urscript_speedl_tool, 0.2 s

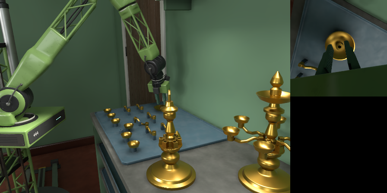R 80 369 1223, 15 95 27, 88 0 -47, 31. Base. Camera 1170, -1 25 97, 100 5 0

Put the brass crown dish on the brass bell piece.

speedl(in_tool([-0.011, 0.000, 0.037, 0.00, 0.00, 0.00]), a=5)
rq_move(180)
set_base([0.000, 0.000, 0.00])
